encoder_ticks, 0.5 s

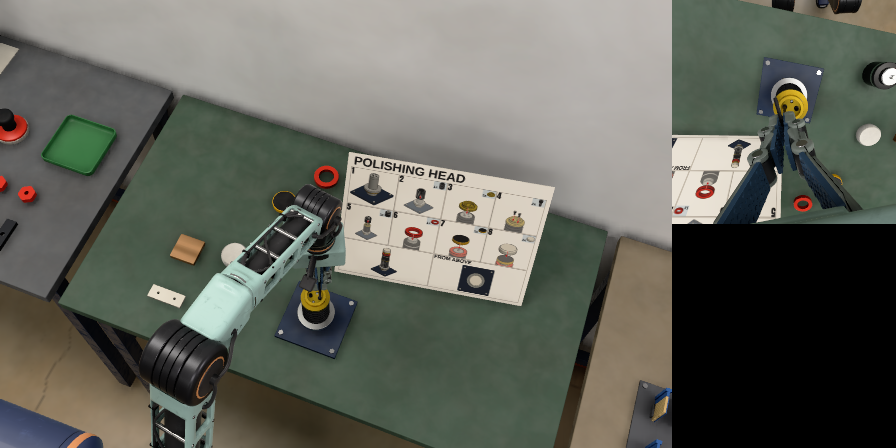R joints 9 13 -10 100 2 68 -35, 459 -131 223, 0 0 -100, -28 96 0, 3. Torso joints 304. Base. Camera -153 -289 1614, 47 10 -88, 20 -98 0
2145,2193,1936,3182,2075,2819,1650,3,304,0,0,2048

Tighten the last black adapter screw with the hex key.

2049,2201,1831,3182,2101,2821,2290,0,304,0,0,2048
